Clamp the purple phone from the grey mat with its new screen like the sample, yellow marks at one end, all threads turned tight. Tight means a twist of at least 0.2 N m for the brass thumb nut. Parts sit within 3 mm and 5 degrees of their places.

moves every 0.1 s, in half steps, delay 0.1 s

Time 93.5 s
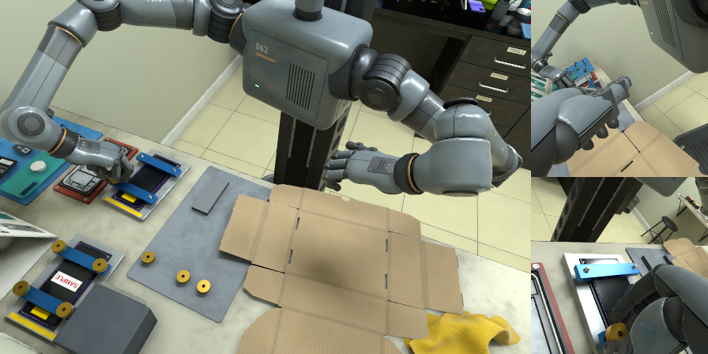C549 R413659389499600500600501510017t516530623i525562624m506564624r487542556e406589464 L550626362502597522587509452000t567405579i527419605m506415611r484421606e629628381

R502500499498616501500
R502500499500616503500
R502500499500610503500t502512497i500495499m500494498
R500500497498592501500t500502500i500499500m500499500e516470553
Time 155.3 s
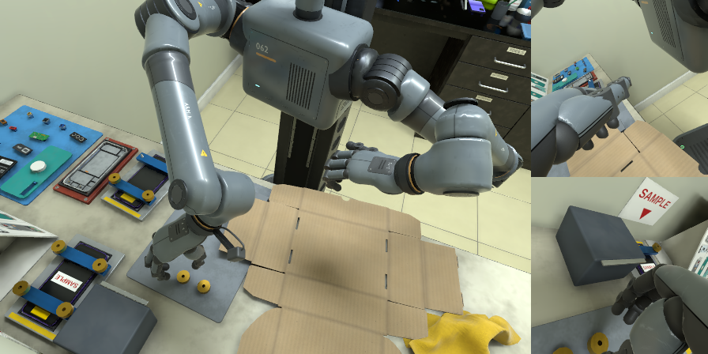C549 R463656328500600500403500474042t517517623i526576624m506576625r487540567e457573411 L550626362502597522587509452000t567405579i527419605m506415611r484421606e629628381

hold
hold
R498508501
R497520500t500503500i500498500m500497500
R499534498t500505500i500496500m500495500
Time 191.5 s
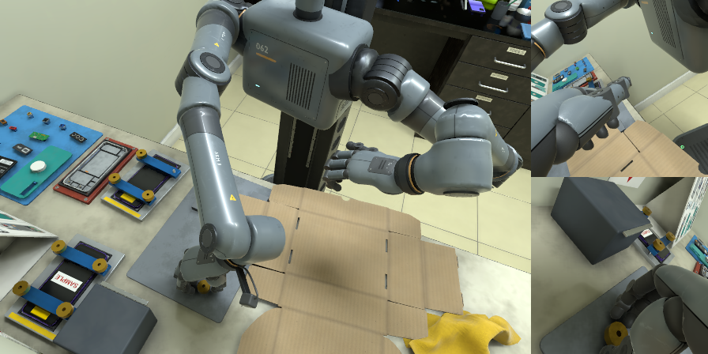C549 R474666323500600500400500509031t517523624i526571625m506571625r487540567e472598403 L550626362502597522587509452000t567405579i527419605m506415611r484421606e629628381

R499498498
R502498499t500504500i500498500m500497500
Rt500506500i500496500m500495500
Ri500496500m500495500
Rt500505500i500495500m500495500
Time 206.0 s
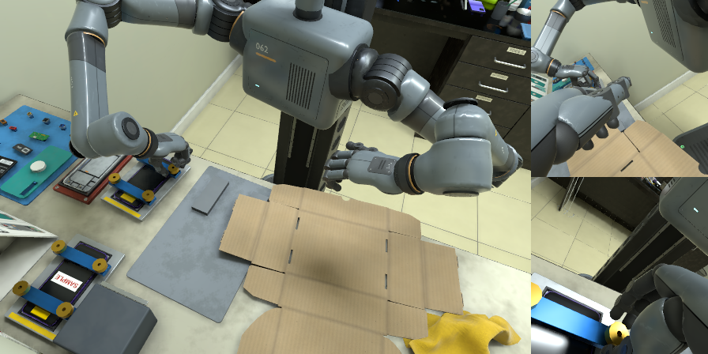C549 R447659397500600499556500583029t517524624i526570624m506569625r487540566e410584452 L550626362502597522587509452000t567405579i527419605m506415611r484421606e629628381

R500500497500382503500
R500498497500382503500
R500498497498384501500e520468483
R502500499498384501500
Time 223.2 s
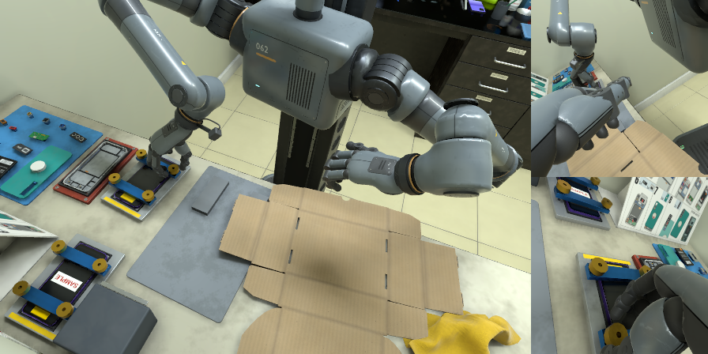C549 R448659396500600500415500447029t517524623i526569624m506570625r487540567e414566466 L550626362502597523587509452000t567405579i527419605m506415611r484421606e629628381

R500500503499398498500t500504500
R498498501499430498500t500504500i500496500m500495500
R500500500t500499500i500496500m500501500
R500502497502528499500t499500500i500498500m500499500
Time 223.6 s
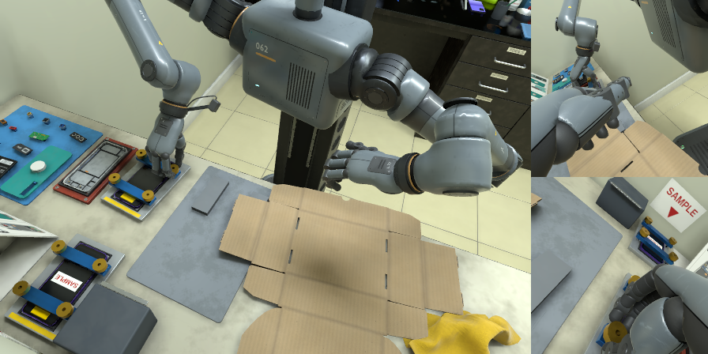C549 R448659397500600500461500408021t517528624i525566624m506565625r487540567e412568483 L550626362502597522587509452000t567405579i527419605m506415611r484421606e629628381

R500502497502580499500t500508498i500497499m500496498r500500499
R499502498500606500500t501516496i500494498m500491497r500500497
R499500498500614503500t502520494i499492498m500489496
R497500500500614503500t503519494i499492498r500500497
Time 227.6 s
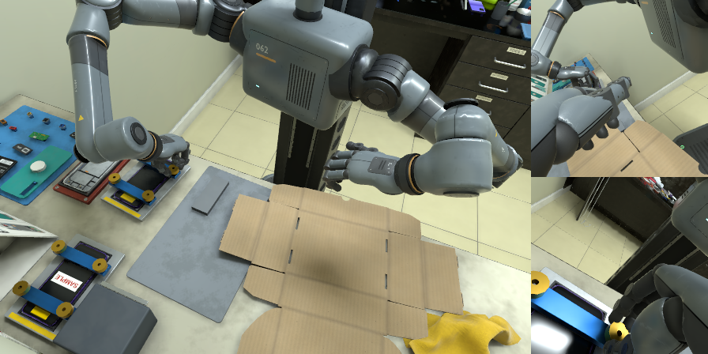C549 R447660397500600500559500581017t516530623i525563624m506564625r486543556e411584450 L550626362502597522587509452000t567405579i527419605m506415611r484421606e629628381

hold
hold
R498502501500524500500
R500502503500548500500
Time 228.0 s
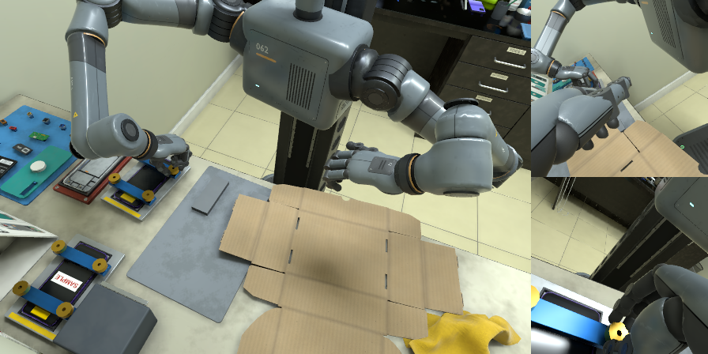C549 R447660397500600500570500571017t516530623i525563624m506564625r486543556e410584453 L550626362502597522587509452000t567405579i527419605m506415611r484421606e629628381

R498500504500556500500e489496543
R500500503500552500500
R500500503500532500500t507524491i499490496m500486494
hold
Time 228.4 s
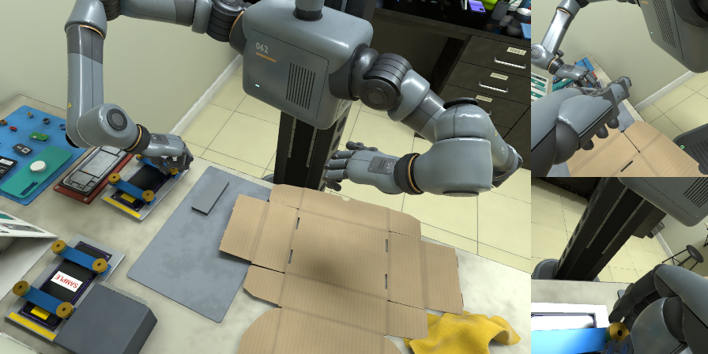C549 R447660398500600500591500541017t515530623i525563624m506564625r486543556e408584462 L550626362502597522587509452000t567405579i527419605m506415611r484421606e629628381

hold
R500500500500524500500t509526491i499489497
R501500502500548500500t509526490m500484493
R501500502498556501500
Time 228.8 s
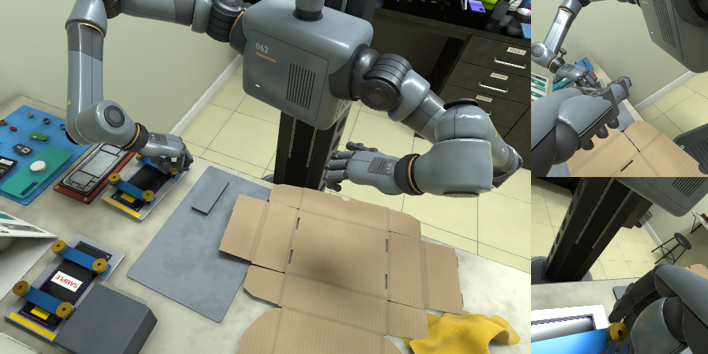C549 R447660398500600501596500528017t514530623i525563624m506564625r486543556e407584465 L550626362502597522587509452000t567405579i527419605m506415611r484421606e629628381

R500502500500552500500
R502500499500534500500t510525491i499490496m500485493
Rt510524492i499491497m500486494
Rt511523492m500487494
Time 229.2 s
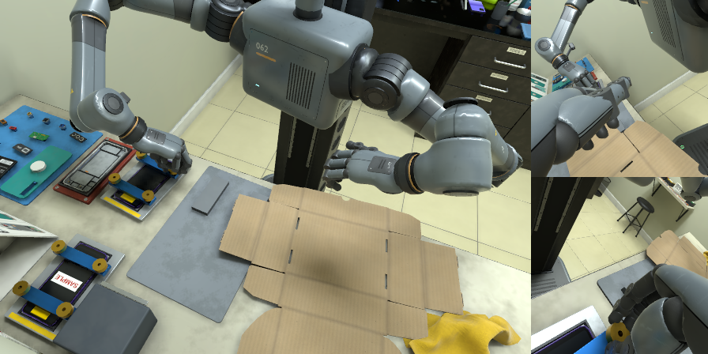C549 R447660398500600500600500499017t514530623i525562624m506564625r486543556e406583474 L550626362502597522587509452000t567405579i527419605m506415611r484421606e629628381

hold
R500500500500506500500t511522493i499491497m500488495
R500502500500520500500
R500502500500536500500
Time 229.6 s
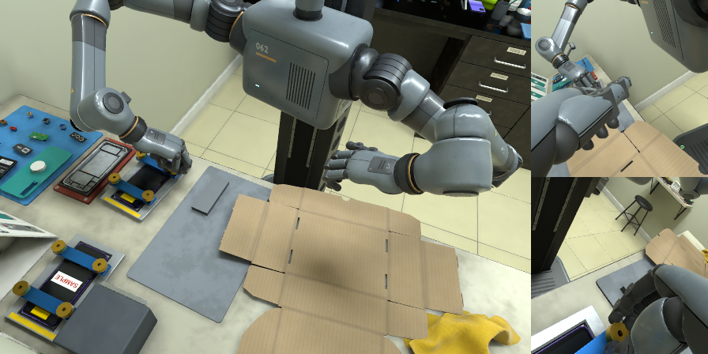C549 R447660398500600500600500496018t516529623i525563624m506564625r486543556e406583474 L550626362502597522587509452000t567405579i527419605m506415611r484421606e629628381

R499500496498544501500t504520493i499493498m500487495
R498500494500544500500e505488534
R498500494500528500500t501520493m500485494
Rt498516494i499494498m500483493
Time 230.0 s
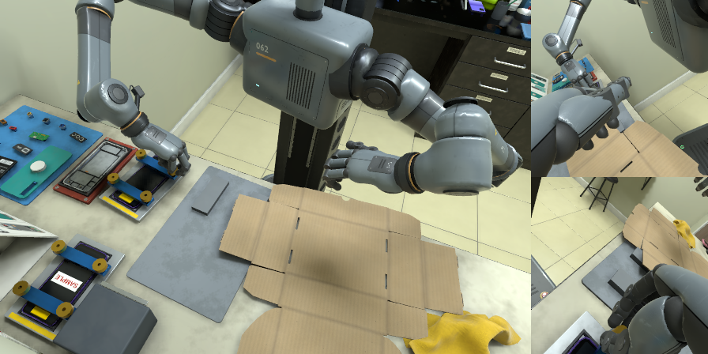C549 R448660398500600501594500467007t524537622i524558623m506564625r486543556e407582481 L550626362502597522587509452000t567405579i527419605m506415611r484421606e629628381

Rt496514495i500496498m500484493
Rt495512496i500497499m500486494
R496500498500506500500t494511497i500499500m500489496
R498500497500526500500t494509497i500500501
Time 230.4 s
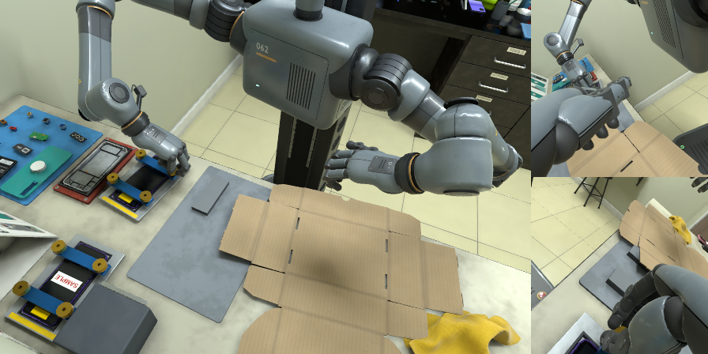C549 R448660398500600500594500465007t523536622i524556622m506563624r486543556e407582482 L550626362502597522587509452000t567405579i527419605m506415611r484421606e629628381

R498500497498544501500t494508497i500501500m500490496
R496500495498534501500t494506498i500502501m500491497
Rt494504499i501504501m500491497
Rt496503499i500502501m500491497
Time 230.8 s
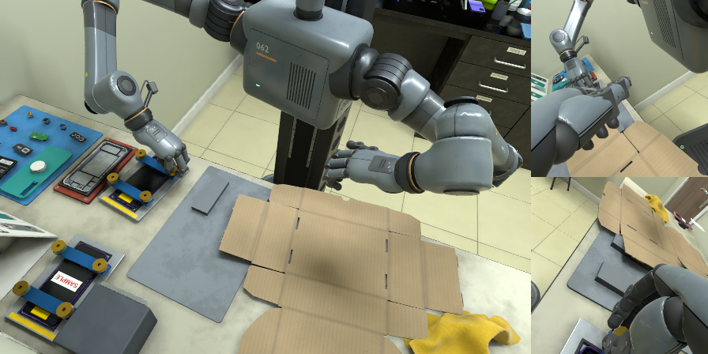C549 R448659398500600500584500445011t519534623i525559624m506565625r486543556e408581487 L550626362502597522587509452000t567405579i527419605m506415611r484421606e629628381

hold
Rt497503499m500494498
Rt499501500m500498500
Rt500499500i500501500m500501500
Ri500502500m500501500
Rt499498500i500503500m500502499
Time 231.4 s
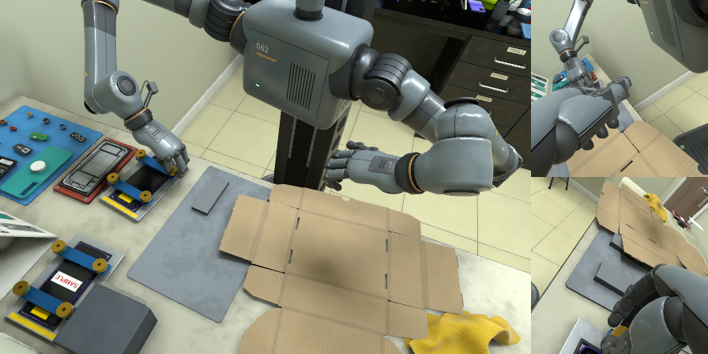C549 R448659398500600500584500445014t520532623i525560624m506566626r486543556e408581487 L550626362502597522587509452000t567405579i527419605m506415611r484421606e629628381

Rt499498500i500503500m500502499
Rt498494500i501506500m500505499r500499502
R500500500500500500500t497490500i501508501m500506500r500499505
Rt496490500i501507501m500503500r500497506
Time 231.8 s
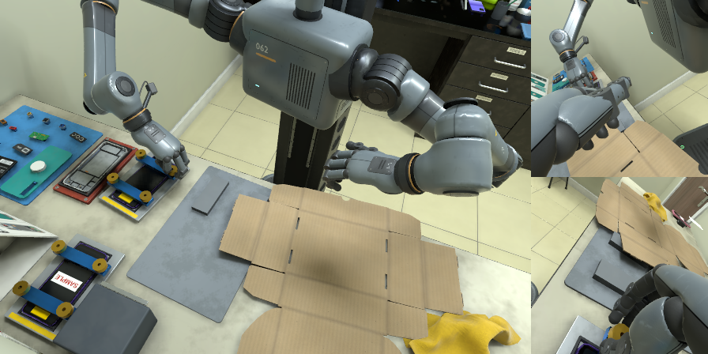C549 R447660398500600500584500445023t520528623i525565624m506570625r487542557e408581487 L550626362502597522587509452000t567405579i527419605m506415611r484421606e629628381

Rt498495500r500498506
Rt499499500i500502500r500499505
R500500500t500501500r500500504
Ri500501500
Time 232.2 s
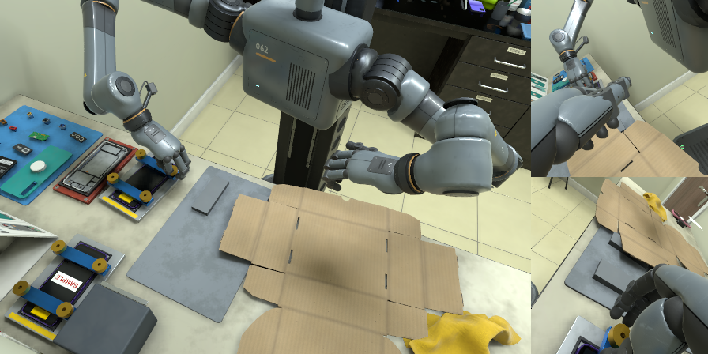C549 R447660398500600500583500445034t517521623i526571625m506572625r487540565e408581487 L550626362502597522587509452000t567405579i527419605m506415611r484421606e629628381

hold
hold
R500484500t500499500i500501500
R498468501500494500500
R491464504500464500500i500501500
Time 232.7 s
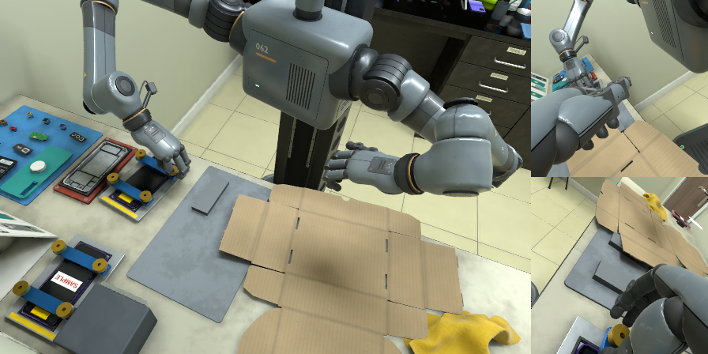C549 R447657398500600500584500445034t517521623i526572625m506572625r487540566e408580488 L550626362502597522587509452000t567405579i527419605m506415611r484421606e629628381

R480470510500434500500
R475482511500414500500
R473494510500406500500e495502429
R472498513500402500500e499500424
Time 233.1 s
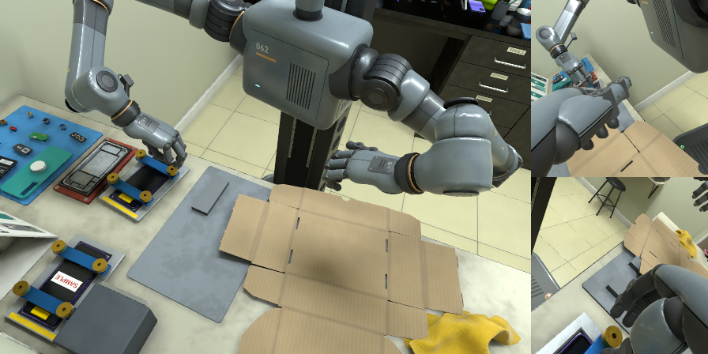C549 R444652399500600500599500485035t517521623i526572625m506572625r487540566e407581482 L550626362502597522587509452000t567405579i527419605m506415611r484421606e629628381

R472500513500402500500e502500429
R472502513502404499500e506502434
R472500513502402499500e510498439
R472500513501402502500
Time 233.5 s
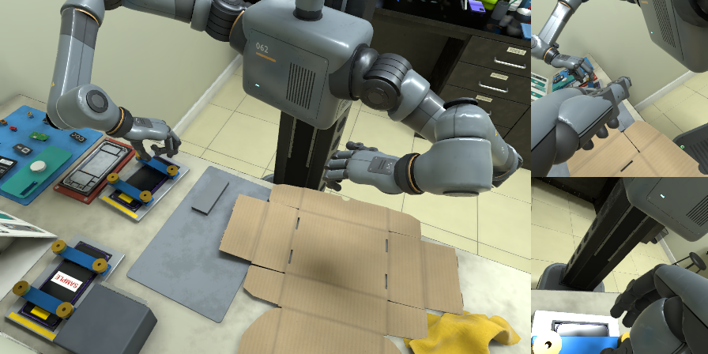C549 R438652402501600499584500555035t517521623i526572625m506572625r487540566e408581467 L550626362502597522587509452000t567405579i527419605m506415611r484421606e629628381

R474500512500402503500
R474500512500402500500
R473500514500404500500
R472502513498404501500e509476499
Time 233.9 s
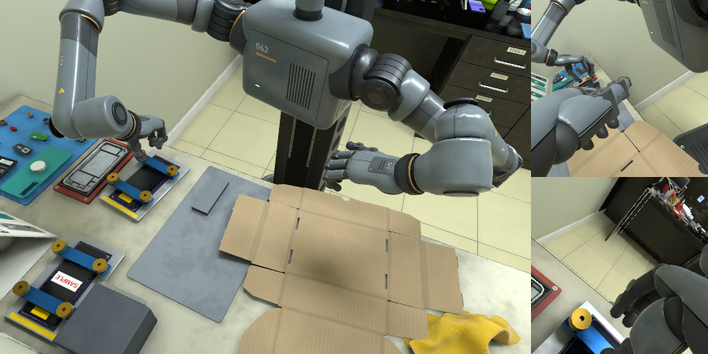C549 R431652405501600500516500599035t517521623i526572625m506572625r487540566e410579458 L550626362502597522587509452000t567405579i527419605m506415611r484421606e629628381

R472504513500402503500
R473512514501408502500
R477522512500418500500t500502500i500498500m500498500
R486532508500448500500t500505499i500497499m500497499
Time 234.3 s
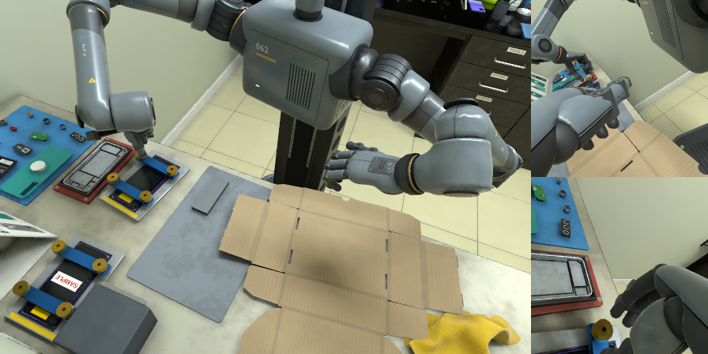C549 R426653408500600500455500589035t517521623i526572625m506572625r487540566e410575460 L550626362502597522587509452000t567405579i527419605m506415611r484421606e629628381

R495532504t500502500i500499500m500499500
R498522501
R499508498500500500500
hold
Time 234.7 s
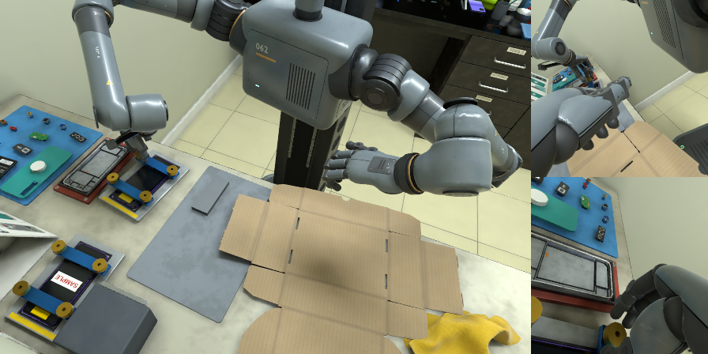C549 R424659409500600500436500577031t517523623i526571625m506570625r487540566e410577462 L550626362502597522587509452000t567405579i527419605m506415611r484421606e629628381

hold
hold
Rt500502500i500497500m500497500
Rt500504500i499495500m500494500
Ri499495500
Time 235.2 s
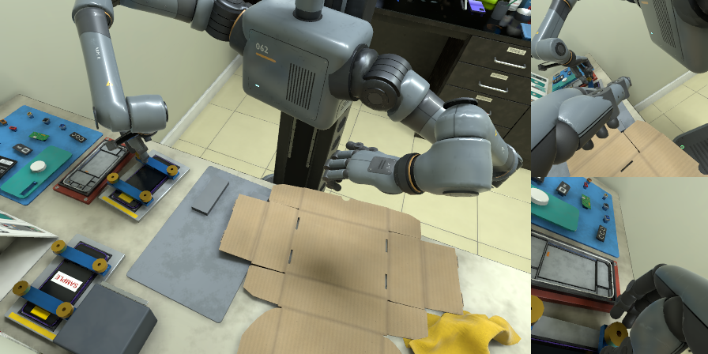C549 R424659409500600500436500577029t517524623i526570625m506569625r487540566e410577462 L550626362502597522587509452000t567405579i527419605m506415611r484421606e629628381

Rt500504500i499494500m500494500
Rt500503500i500495500
Rt500499500i500499500m500499499
Rt501513497i500494498m500493497r500500499
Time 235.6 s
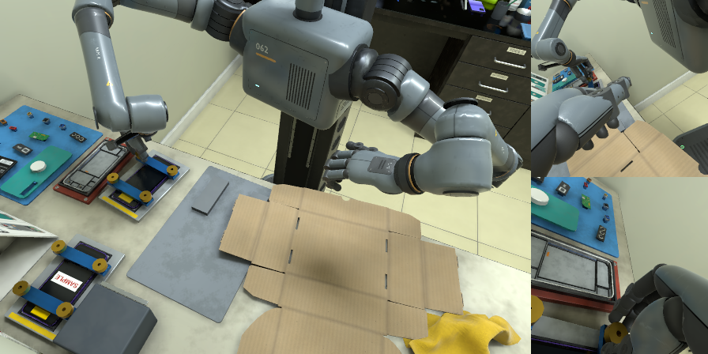C549 R424659409500600500436500577021t517527624i525564625m506564625r487540566e410577462 L550626362502597522587509452000t567405579i527419605m506415611r484421606e629628381

Rt503526491i499488495m500487494r500500497
R500498500498504501500t504535485i499483493m500483491
R500500500500522503500t503527490i499487496m500486494r500500497
R501500502501544502500t502522492i499490497m500488495r500500497
R500500503500554500500t503521493i499491497r500500497e499508491
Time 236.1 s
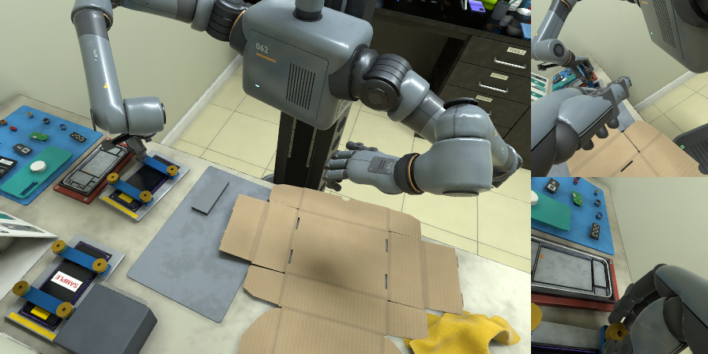C549 R424659409499600500450500586017t516530623i525562624m506564625r487540562e410578460 L550626362502597522587509452000t567405579i527419605m506415611r484421606e629628381

R500500503500552500500t503519493m500489495r500500497
R501500502500532500500t503521493m500488495r500500497
Rt504522492
Rt505525491i499490496m500486494r500501498
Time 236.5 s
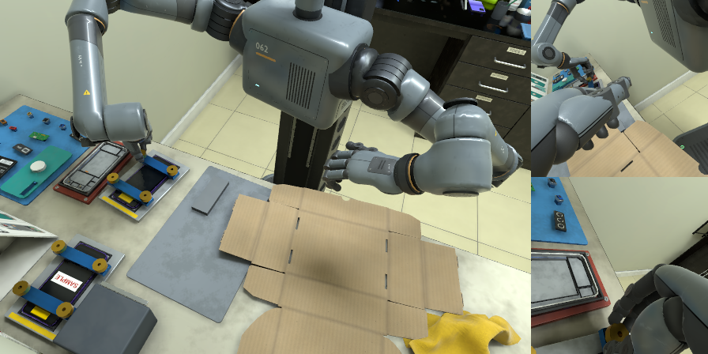C549 R424659409499600500472500596017t515529623i525561624m506564624r487540559e409579460 L550626362503597522587509452000t567405579i527419605m506415611r484421606e629628381

hold
R501500502500504500500r500501499
R501500502500526500500r500501499
R501500502500548500500t505526490r500501499
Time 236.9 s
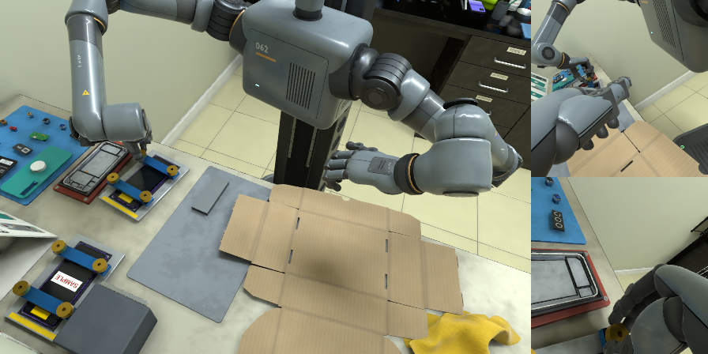C549 R424659409499600500476500597017t516529623i525561624m506564624r487541557e409579460 L550626362502597522587509452000t567405579i527419605m506415611r484421606e629628381

R501500502500558500500r500501499
R501500502500562500500
R501500502500562500500
R501500502500556500500e496504518
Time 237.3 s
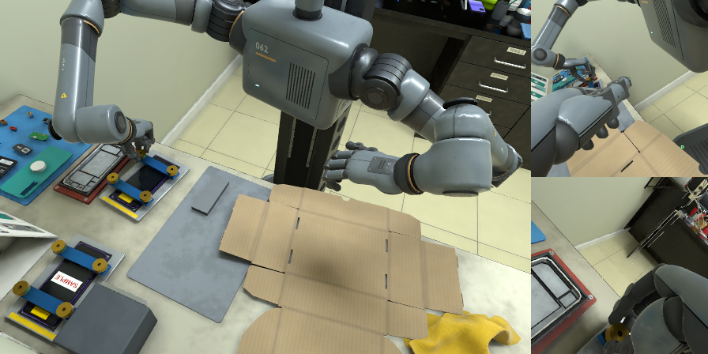C549 R423660409499600500520500598016t516530623i525561624m506564624r486542556e408582461 L550626362502597522587509452000t567405579i527419605m506415611r484421606e629628381

R501500502500534500500
hold
R500500500500502500500
hold
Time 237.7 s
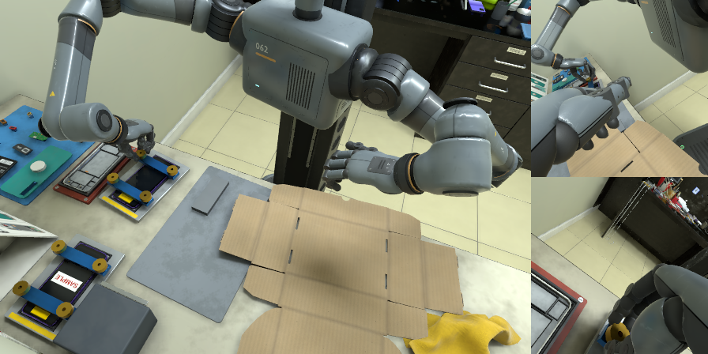C549 R423660409500600500540500591016t515530623i525561624m506564625r486542556e407583464 L550626362502597522587509452000t567405579i527419605m506415611r484421606e629628381

R503500500500504500500
R503500500500526500500t507525490i499490497m500485493
R501500502500550500500
R501500502500560500500
R501500502500562500500
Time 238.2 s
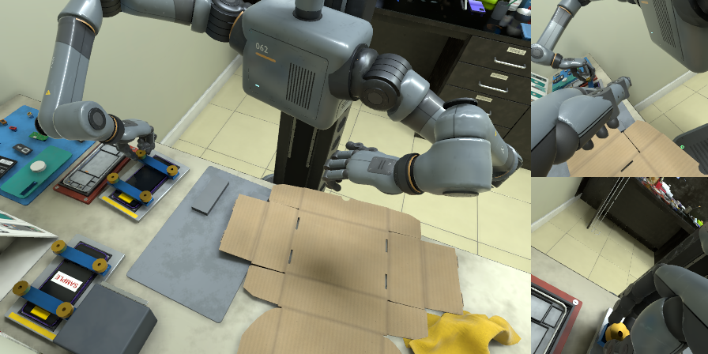C549 R423660410500600501557500582016t516530623i525561624m506564624r486542556e407584466 L550626362502597522587509452000t567405579i527419605m506415611r484421606e629628381

R503500500500562500500
R502500499500558500500
R502500499500536500500
hold
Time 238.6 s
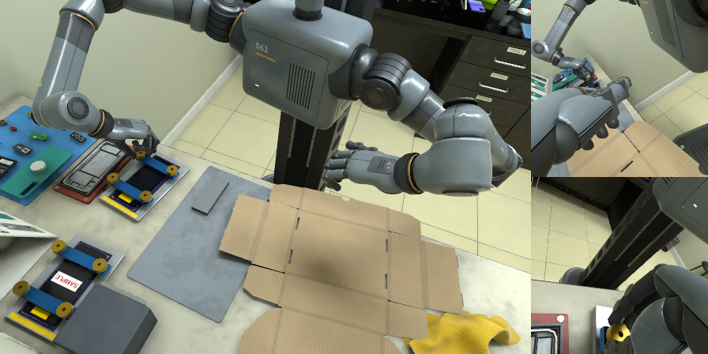C549 R424660410500600501587499549016t515530622i525560624m506565624r486542556e406585475 L550626362502597522587509452000t567405579i527419605m506415611r484421606e629628381

hold
R500500497498524501500
R502500499498548501500t508526490i499492497m500483493e503492538
R502500499498556501500
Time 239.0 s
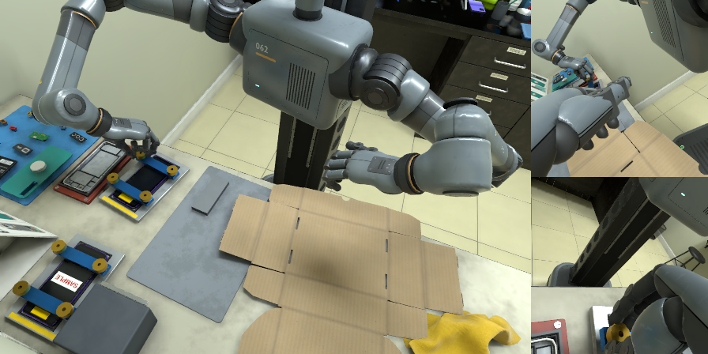C549 R424660410500600501592500538016t515530622i525560624m506565624r486542556e406585477 L550626362502597522587509452000t567405579i527419605m506415611r484421606e629628381

R502500496500552500500
R502500496500532500500
R500500497500512500500t510525491m500484493
hold
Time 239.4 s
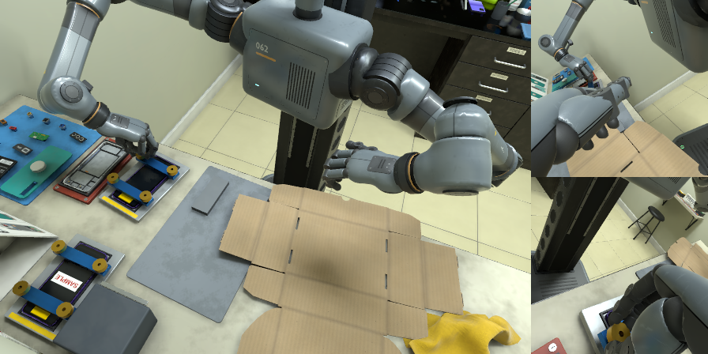C549 R424660410500600500600500505016t514530622i525560624m506565625r486542556e407584485 L550626362502597522587509452000t567405579i527419605m506415611r484421606e629628381

hold
R500500497498518501500
R502500496498536501500
R502498496500542500500
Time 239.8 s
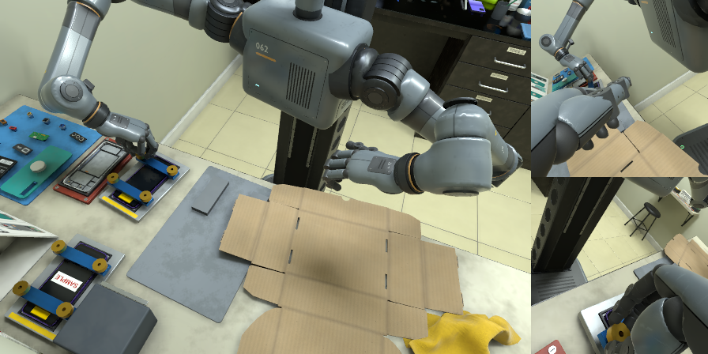C549 R424660410500600500600500499016t514530622i525561624m506565624r486542556e407584487 L550626362502597522587509452000t567405579i527419605m506415611r484421606e629628381

R500500497500540500500
R501500494500526500500
R499498496t503523491i499492498m500481492
R499498496498502501500
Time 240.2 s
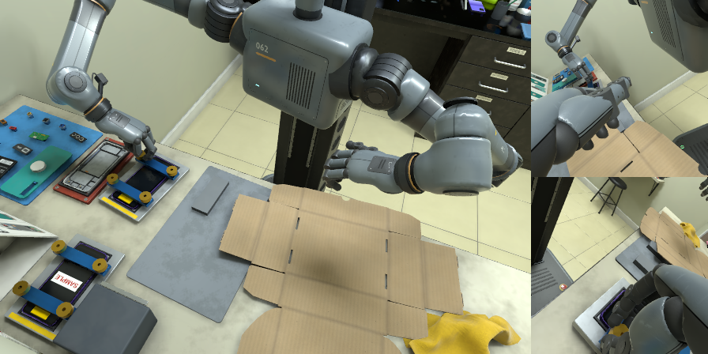C549 R424660410501600501596500473012t522533622i525558623m506565624r486542556e408584493 L550626362502597522587509452000t567405579i527419605m506415611r484421606e629628381

Rt501522492i499494498
Rt500521492m500483493
Rt500515495i500497499m500489496
Rt500506499i500499500m500496499
Rt501500500i500501500m500501500
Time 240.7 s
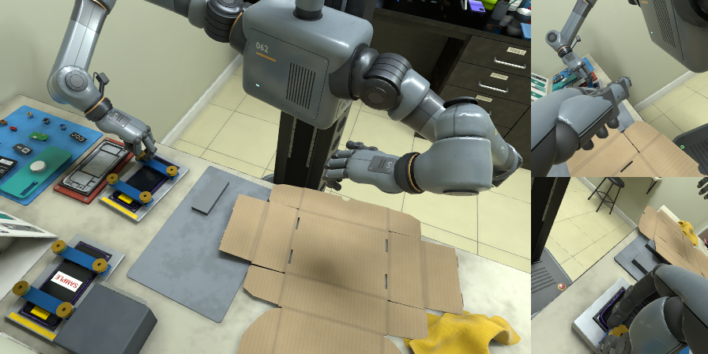C549 R424660410501600500596499472014t521531623i524558624m506565625r486542556e408583494 L550626362502597522587509452000t567405579i527419605m506415611r484421606e629628381

Rt501499500i500501500
R496500495t501499500i500502500m500501500
Rt500498499i500503500m500502499
Rt499494499i501508500m500505499r500499502
Rt497493500i501512500m500507499r500499505
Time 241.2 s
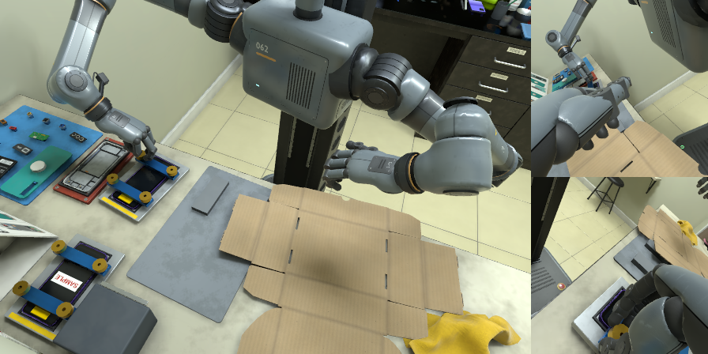C549 R424660410501600500596500472019t522529623i525561624m506567625r486542556e408583494 L550626362502597522587509452000t567405579i527419605m506415611r484421606e629628381

Rt496494501i501512500m500504500r500499505
Ri501506501r500499506
Ri500501501r500499505
Rr500499504
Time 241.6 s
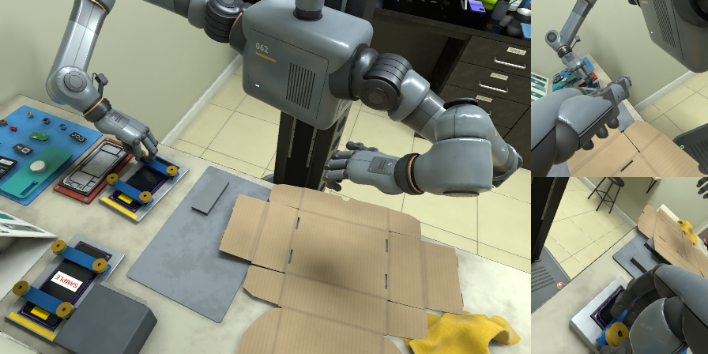C549 R424660410500600500596500472034t518522623i526573624m506572624r487541563e408583493 L550626362502597522587509452000t567405579i527419605m506415611r484421606e629628381

Rt499500500m500499500
Rr500500501
Rr500500501
R501498502t500499500i500501500m500501500
R500484500
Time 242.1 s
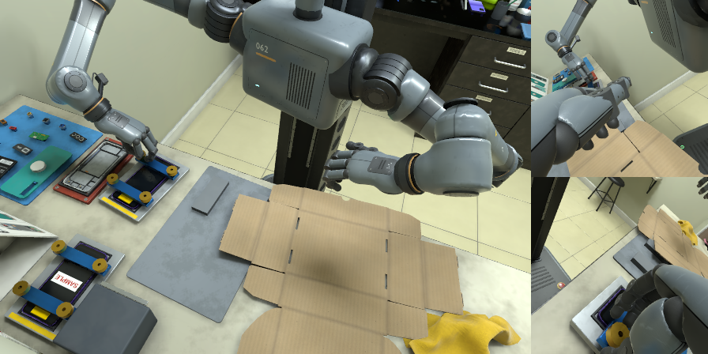C549 R424660410500600500596500473033t517522623i526572625m506571624r487540566e408583493 L550626362502597522587509452000t567405579i527419605m506415611r484421606e629628381

R499470498500494500500
R495466489500468500500
R490470480500438500500
R486482471500420500500e488498402
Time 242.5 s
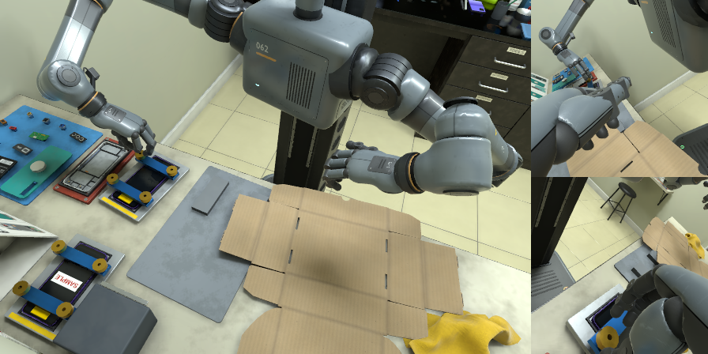C549 R423653409500600500599500489035t517521623i526573625m506572624r487540567e408583491 L550626362502597522587509452000t567405579i527419605m506415611r484421606e629628381

R482494469500410500500e495496395
R482500469500406500500
R485500469500406500500
R485500469501406502500
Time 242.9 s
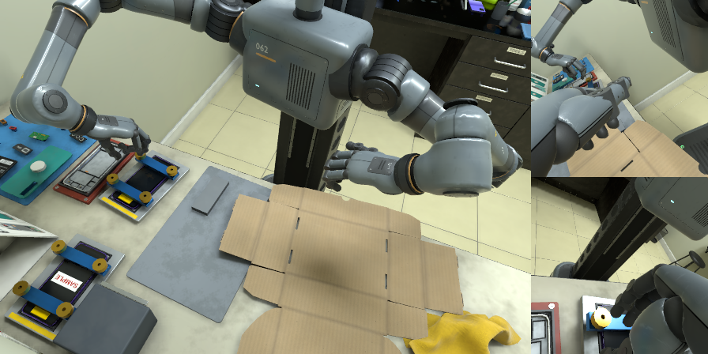C549 R419652401501600500579500561035t517521623i526573625m506573624r487540567e407583465 L550626362502597522587509452000t567405579i527419605m506415611r484421606e629628381

R485500469500406503500
R485502469498406501500
R483502470500406500500e527472446
R483502470500406500500e530460453
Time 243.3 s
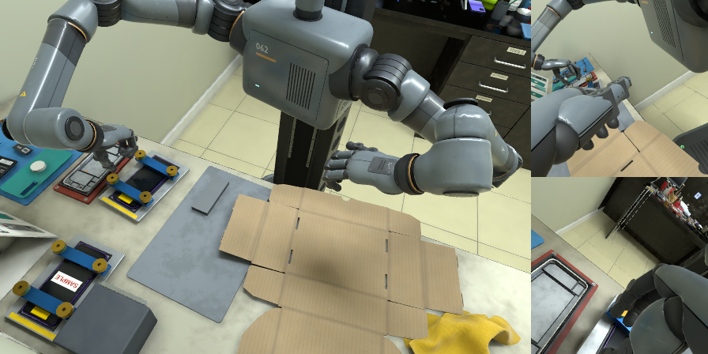C549 R415652394501600500520500598035t517521623i526573625m506573624r487540567e412581451 L550626362503597522587509452000t567405579i527419605m506415611r484421606e629628381

R483502470498406501500
R484514472498412501500
R485524476498424501500t500502500i500498500m500498500
R492532486501452502500t500506500i500497500
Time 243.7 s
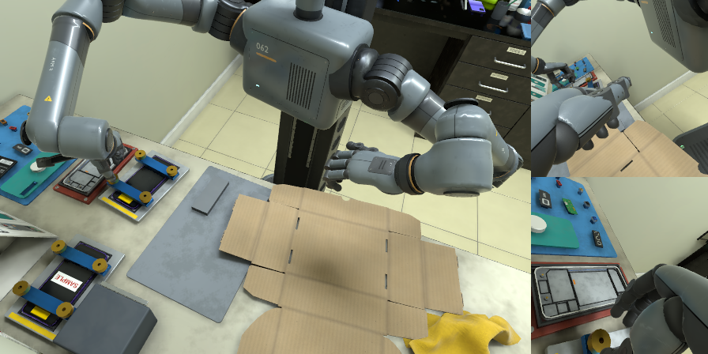C549 R412654389501600500463500593035t517521623i526573625m506572624r487540567e415577446 L550626362502597522587509452000t567405579i527419605m506415611r484421606e629628381

R499532496t500501500i500498500
R500522500498498501500t500506499i500496499m500497499r500500499
Rt500498500i500501500m500500501r500501500
Ri500501500
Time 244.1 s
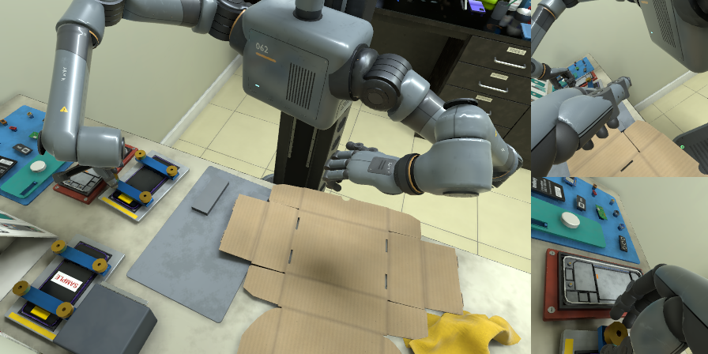C549 R412659388500600500450500587027t517526623i526569624m506570624r487540566e415578445 L550626362502597522587509452000t567405579i527419605m506415611r484421606e629628381

R500500500500500500500m500501501r500500501
hold
R500500500
hold
